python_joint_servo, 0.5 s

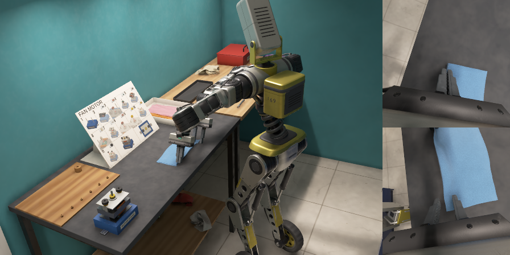R joints 72 -17 -99 80 -102 59 -17, 256 253 17, -14 40 -91, 91 41 4, 29. L joints 86 102 -120 139 53 -90 -21, 184 435 18, -15 39 -91, 91 41 3, 2. Torso joints 428. Base. Camera -991 1304 970, 68 -56 -47, -66 -75 -7
right.servo_j([1.256, -0.301, -1.726, 1.396, -1.773, 1.033, -0.291])
right.gripper.move(0.029)
left.servo_j([1.509, 1.772, -2.098, 2.418, 0.921, -1.571, -0.369])
left.gripper.move(0.002)
torso.move(0.428)
base.move(0.000, 0.000, 0.000)

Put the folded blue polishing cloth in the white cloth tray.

right.servo_j([1.253, -0.305, -1.722, 1.372, -1.759, 1.036, -0.315])
right.gripper.move(0.036)
left.servo_j([1.509, 1.772, -2.098, 2.417, 0.922, -1.571, -0.369])
left.gripper.move(0.000)
